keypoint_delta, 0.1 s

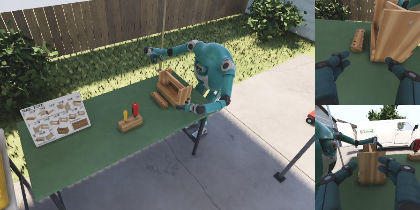R 68 1136 1871, 54 1 -84, -84 0 -54, 50, tips 0 -34 145, 12 33 146, -12 33 146. L 270 1227 1334, -49 46 74, 83 -1 55, 84, tips 0 51 146, 12 -50 147, -12 -50 147. Base. Camera 1359, 3 68 73, 100 -5 0

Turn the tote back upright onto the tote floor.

R499499501504500502497500497t500500500i500500500m500500500 L464488493515531486507531481t500500500i500500500m500500500 B500500500
